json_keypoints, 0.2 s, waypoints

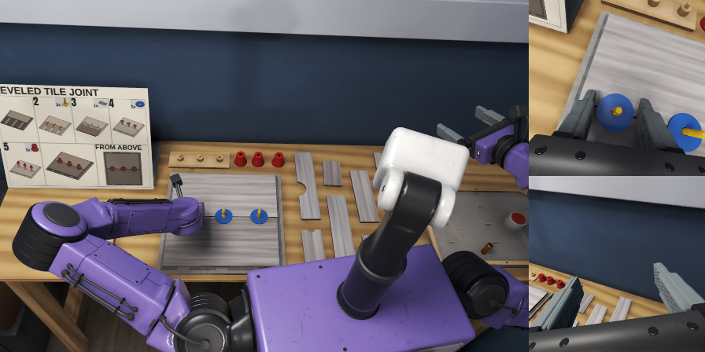R 416 -375 393, 94 16 -29, 22 -95 21, 94. L 502 262 43, 60 -3 -80, -5 -100 0, 56. Base. Camera -183 236 1048, 60 -16 -78, -19 -98 6
{"right": {"points": [302.8, -394.2, 427.5, 403.1, -320.8, 380.8, 428.8, -429.3, 404.4]}, "left": {"points": [430.3, 265.3, 138.9, 500.6, 224.1, 43.0, 504.2, 299.6, 43.0]}, "base": [0.0, 0.0, 0.000]}

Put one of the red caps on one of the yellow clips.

{"right": {"points": [302.7, -394.2, 427.6, 403.1, -320.8, 380.8, 428.7, -429.4, 404.4]}, "left": {"points": [431.9, 263.3, 171.8, 501.8, 221.5, 75.9, 506.1, 297.0, 75.9]}}
